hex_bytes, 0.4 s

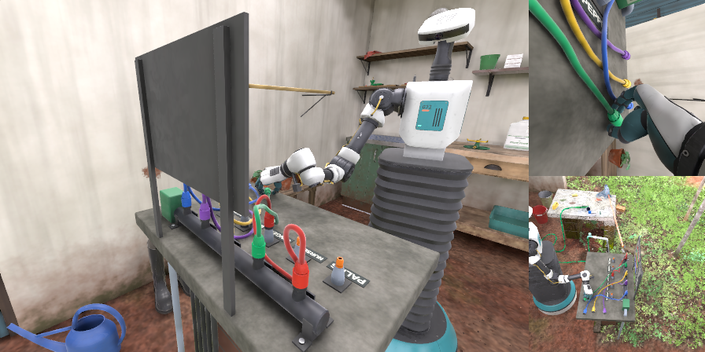R 23 341 914, -5 80 59, -100 -7 1, 30, tips 15 25 124, 23 69 126, 6 71 125, -10 40 66, -22 39 59. Base. Camera 358, 1 29 96, 100 -2 0

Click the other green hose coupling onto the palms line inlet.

800800800800800800BA28008008008017B37F8800800800800800800800800800800800800
